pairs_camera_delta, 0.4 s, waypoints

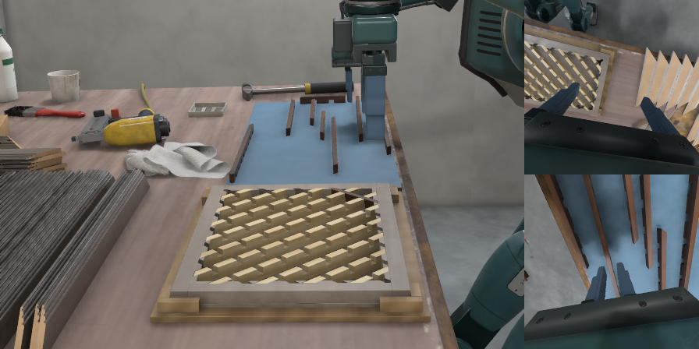R 218 -180 2013, 4 95 31, -100 1 9, 20. L 129 -69 1020, 4 95 31, -8 31 -95, 110. Base. Camera 516, -4 -95 -30

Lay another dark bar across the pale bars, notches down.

R: position x=+8 y=+40 z=+12 rotation rx=-0.2 ry=+0.4 rz=-0.1 | L: position x=+0 y=+0 z=+0 | base forward=+0 left=+0 turn_left=+0.0
